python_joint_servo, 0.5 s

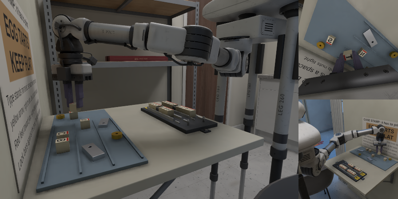R joints -27 98 84 66 85 98 94, 869 -76 77, 1 0 -100, -72 70 -1, 25. Torso joints 588. Base. Camera 913 515 194, -45 -87 -20, -88 47 -2
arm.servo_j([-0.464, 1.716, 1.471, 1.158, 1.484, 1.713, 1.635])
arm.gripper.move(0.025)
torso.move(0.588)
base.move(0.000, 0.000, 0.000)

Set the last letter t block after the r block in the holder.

arm.servo_j([-0.713, 1.720, 1.436, 1.558, 1.421, 1.708, 0.397])
arm.gripper.move(0.017)
